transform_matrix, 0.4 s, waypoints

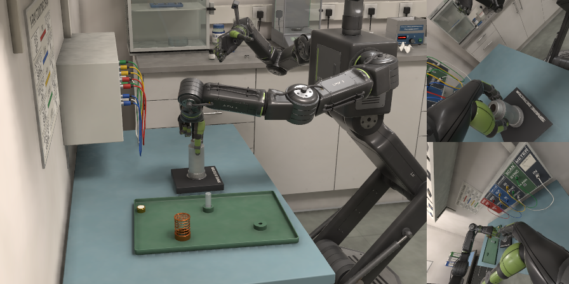R 354 -203 1145, -1 100 -6, 96 -1 -27, 96, tips 15 -12 123, 21 106 124, 4 106 125, -13 107 122, -28 104 102. L 583 131 917, 1 0 -100, 27 96 0, 38, tips 16 -18 124, 23 -71 125, 6 -73 125, -10 -42 56, -22 -41 51. Base. Camera 987 1615 1519, -27 -89 -36, -96 29 0
right matrix: 0.274 0.962 -0.012 0.354 0.062 -0.005 0.998 -0.203 0.960 -0.274 -0.062 1.145; gripper: 0.096; thumb: 0.015 -0.012 0.123; index: 0.021 0.106 0.124; middle: 0.004 0.106 0.125; ring: -0.013 0.107 0.122; little: -0.028 0.104 0.102
left matrix: -0.963 0.270 0.007 0.583 0.270 0.963 0.002 0.131 -0.006 0.004 -1.000 0.917; gripper: 0.038; thumb: 0.016 -0.018 0.124; index: 0.023 -0.071 0.125; middle: 0.006 -0.073 0.125; ring: -0.010 -0.042 0.056; little: -0.022 -0.041 0.051
base: 0.000 0.000 0.000

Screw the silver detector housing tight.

right matrix: 0.274 0.962 -0.012 0.355 0.063 -0.006 0.998 -0.203 0.960 -0.274 -0.062 1.145
left matrix: -0.963 0.270 0.006 0.583 0.270 0.963 0.003 0.131 -0.005 0.004 -1.000 0.917; gripper: 0.024; thumb: 0.014 -0.048 0.116; index: 0.022 -0.055 0.121; middle: 0.006 -0.057 0.120; ring: -0.010 -0.043 0.055; little: -0.022 -0.042 0.051
